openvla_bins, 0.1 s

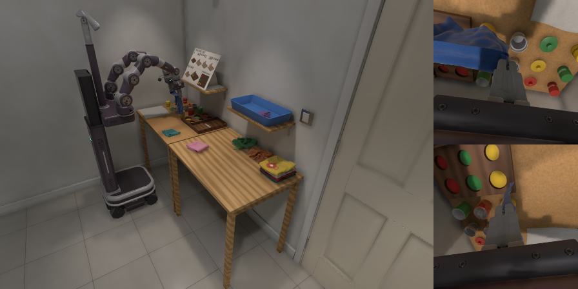R -316 -423 2092, 12 78 61, -82 42 -38, 2. L -420 -503 2230, 15 82 55, -53 -40 74, 2. Base. Camera 951, 2 -86 -50

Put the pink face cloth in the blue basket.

123 139 131 127 129 130 10 123 139 131 128 128 129 5 128 128 128
